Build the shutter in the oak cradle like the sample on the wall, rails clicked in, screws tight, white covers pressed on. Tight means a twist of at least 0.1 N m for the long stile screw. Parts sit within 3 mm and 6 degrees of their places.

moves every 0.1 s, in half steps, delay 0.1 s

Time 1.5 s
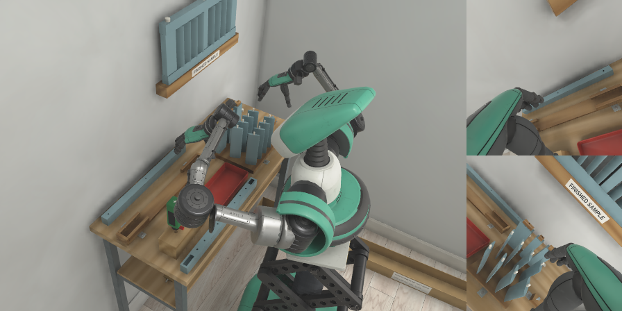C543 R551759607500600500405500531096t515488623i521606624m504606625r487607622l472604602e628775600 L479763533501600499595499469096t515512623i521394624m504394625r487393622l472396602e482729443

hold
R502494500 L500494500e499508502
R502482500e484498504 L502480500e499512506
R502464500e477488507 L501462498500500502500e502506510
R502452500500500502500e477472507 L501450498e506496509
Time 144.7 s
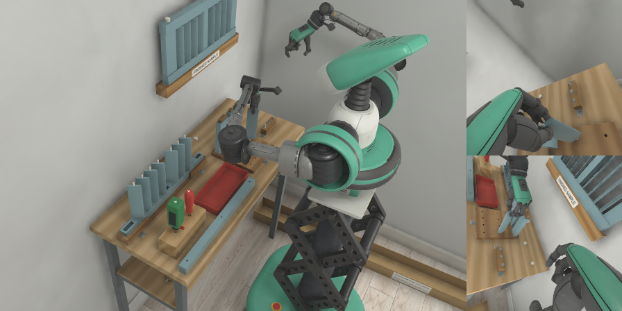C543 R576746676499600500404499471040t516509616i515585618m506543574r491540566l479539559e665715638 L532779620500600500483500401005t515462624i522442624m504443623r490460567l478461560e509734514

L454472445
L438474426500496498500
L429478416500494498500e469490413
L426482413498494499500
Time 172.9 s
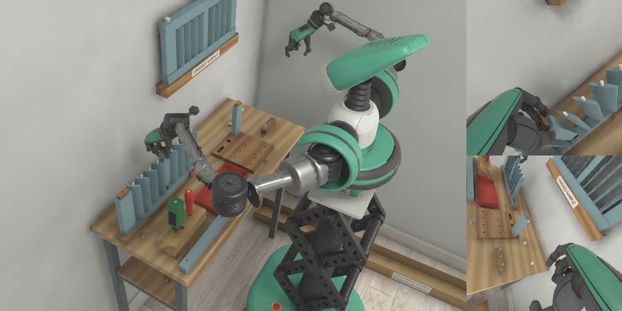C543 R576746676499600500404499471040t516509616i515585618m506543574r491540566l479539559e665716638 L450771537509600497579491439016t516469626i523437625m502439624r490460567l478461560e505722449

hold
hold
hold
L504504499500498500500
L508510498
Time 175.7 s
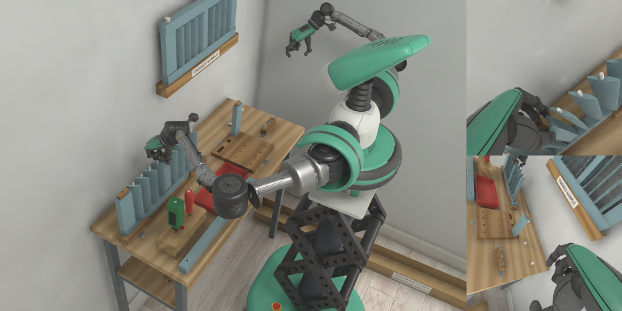C543 R577746676499600500404499471040t516509616i515585618m506543574r491540566l479539559e665716638 L450778538510600498580491440015t516470626i523438624m502440623r490460567l478461560e505724449

L502496500
L502492500
L502492500
L500492500
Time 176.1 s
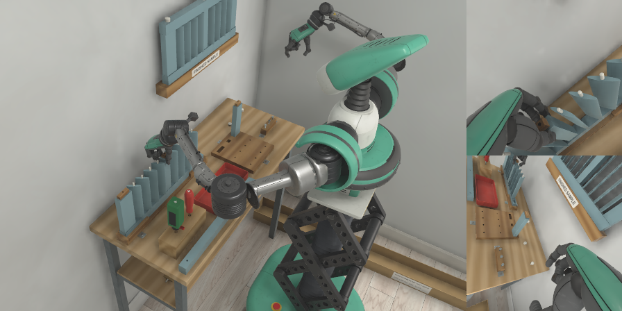C543 R576746676499600500404499471040t516509616i515585618m506543574r491540566l479539559e665716638 L450778537511599497580490440015t516470627i523438624m502440623r490460567l478461560e505724449

hold
L500492500
hold
hold
hold
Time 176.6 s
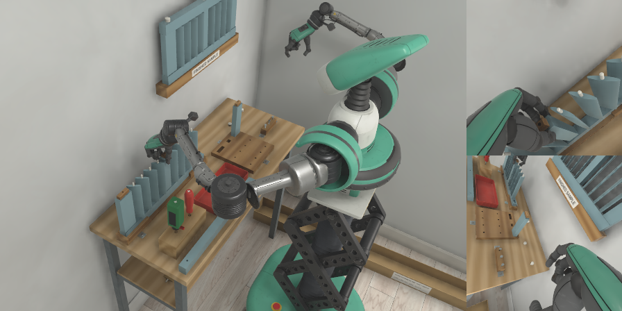C543 R576746676499600500404499471040t516509616i515585618m506543574r491540566l479539559e665716638 L450777537511599498580490440015t516470627i523438624m502440623r490460567l478461560e505724449

Lt497501498i500491499m500490499
Lt496518497m500491498
Lt498517497i499491499m500491498
L502500500t499517497i500491499m499489499
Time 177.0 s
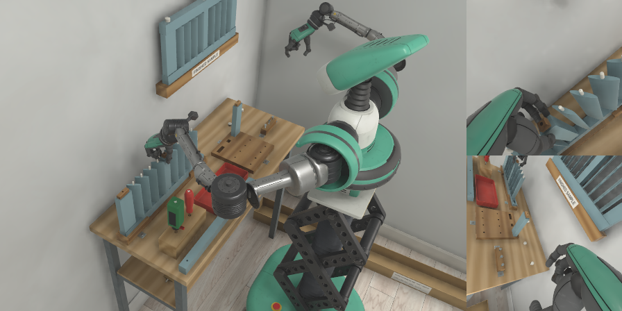C543 R576746676499600500404499471040t516509616i515585618m506543574r491540566l479539559e665716638 L450777538510599498580490440032t513478625i523431623m502432621r490460567l478461560e505724449

Lt499505499i500497501m500495502
Lt498496501i499501502m501500504
Lt499492501i499504502
Lt500492501m501503502
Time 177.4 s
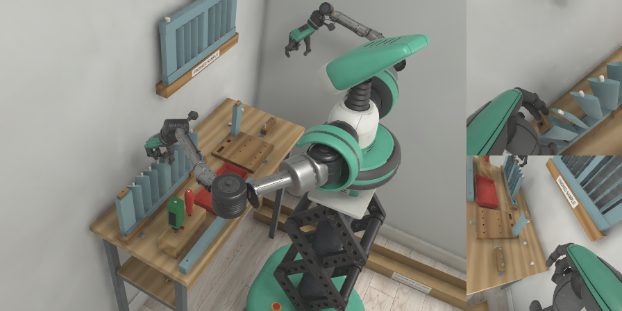C543 R576746676499600500404499471040t516509616i515585618m506543574r491540566l479539559e665716638 L450777538511599498580490440043t512484624i522427625m503426624r490460567l478461560e505724449

Lt500495500
Lt500497500m501501500
hold
hold
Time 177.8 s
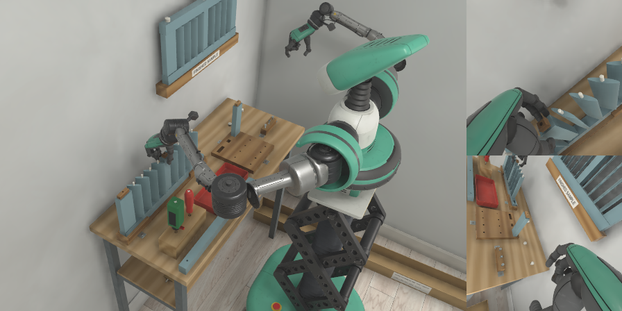C543 R576746676499600500404499471040t516509616i515585618m506543574r491540566l479539559e665716638 L450777538511599497580490440034t512478624i521429625m504429625r490460567l478461560e505724449

hold
hold
hold
hold
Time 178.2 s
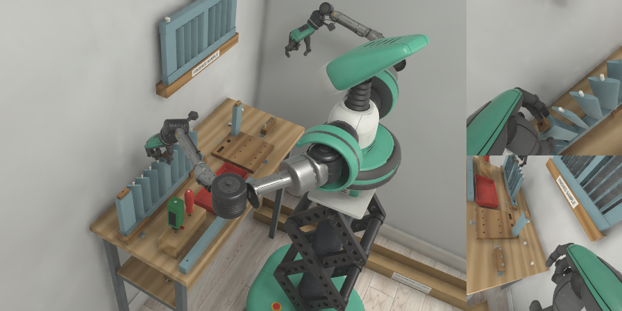C543 R576746676499600500404499471040t516509616i515585618m506543574r491540566l479539559e665716638 L450777538511599497580490440034t512478624i521429625m504429625r490460567l478461560e505724449

hold
hold
hold
hold
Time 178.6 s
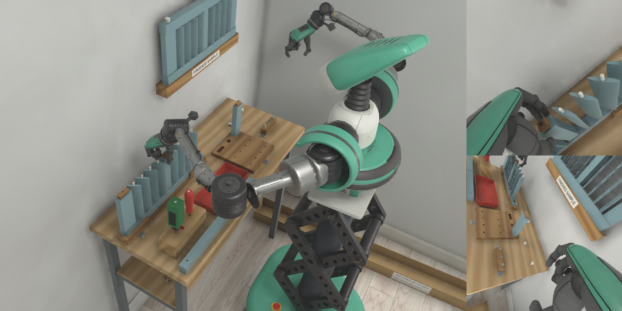C543 R576746676499600500404499471040t516509616i515585618m506543574r491540566l479539559e665716638 L450777538511599497580490440034t512478624i521429625m504429625r490460567l478461560e505724449

L500480500
L500460500
L500446500
L502446500e499480502
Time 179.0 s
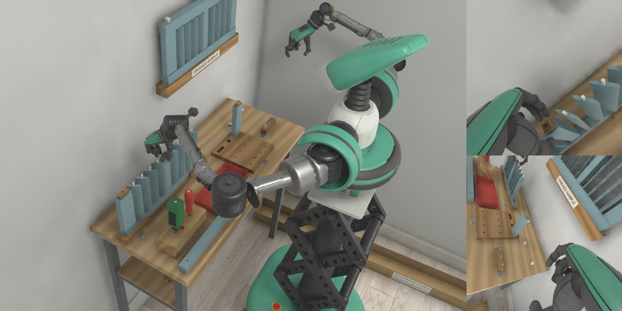C543 R576746676499600500404499471040t516509616i515585618m506543574r491540566l479539559e665716638 L450772538511599497580490440034t512478624i521429625m504429625r490460567l478461560e505723449

L502448500e499480502
L500458502e499482502
L500476500
hold
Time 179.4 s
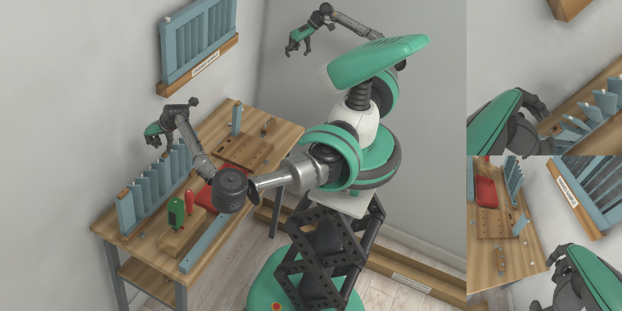C543 R576747676499600500404499471040t516509616i515585618m506543574r491540566l479539559e665715638 L450762538510599498580490440034t512478624i521429625m504429625r490460567l478461560e505719449

L500498500
hold
hold
hold
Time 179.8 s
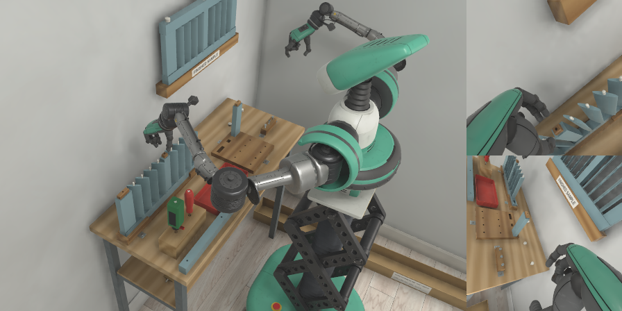C543 R576746676499600500404499471040t516509616i515585618m506543574r491540566l479539559e665716638 L450762538511599497580490440034t512478624i521429625m504429625r490460567l478461560e505719450

hold
B500493500
B499482499
B499469499
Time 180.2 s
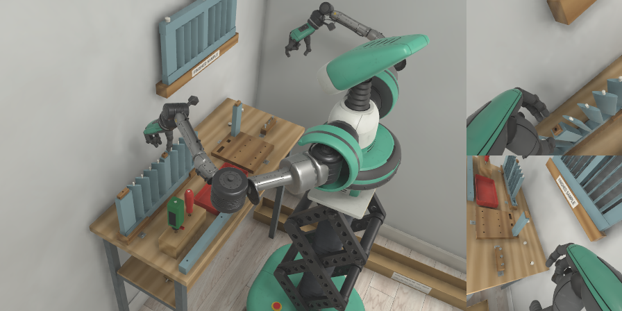C543 R577746677499600501404500471040t516509616i515585618m506543574r491540566l479539559e665716639 L451762538511599498580490440034t512478624i521429625m504429625r490460567l478461560e505719450

L509496510499500502500 B498461499
B498457499
B498459499
B499467499
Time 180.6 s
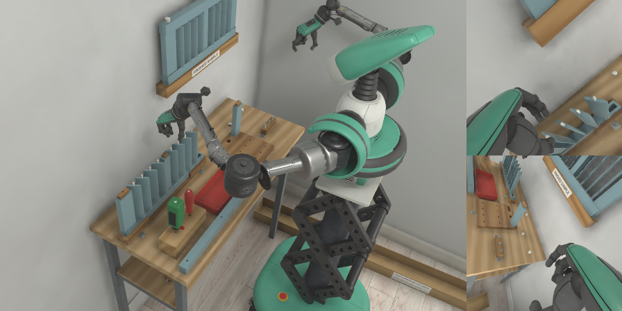C543 R587747692499600500404499472040t516509616i515585618m506543574r491540566l479539559e673716651 L461762554510599497579490440034t512478624i521429625m504429625r490460567l478461560e513719463

L494502493 B499480499
hold
hold
hold
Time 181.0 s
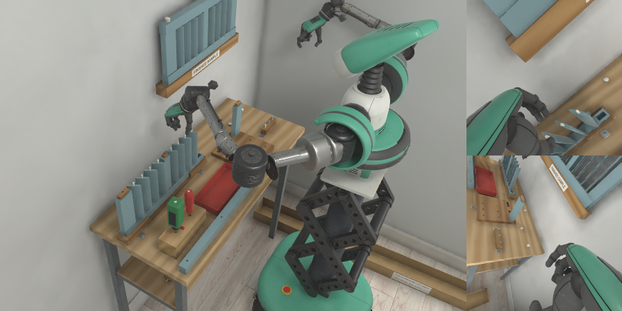C543 R591747699499600500404499472040t516509616i515585618m506543574r491540566l479539559e679716659 L464762561510599497579490440034t512478624i521429625m504429625r490460567l478461560e518719472

hold
hold
hold
hold
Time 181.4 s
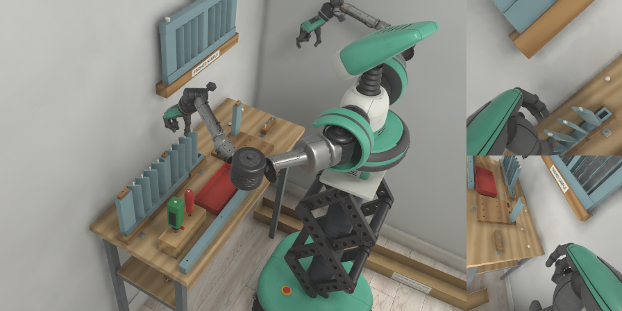C543 R591746697499600500404499472040t516509616i515585618m506543574r491540566l479539559e679716659 L464762560510599497579490440034t512478624i521429625m504429625r490460567l478461560e518719471

hold
hold
L515502519
L533504546500498502500
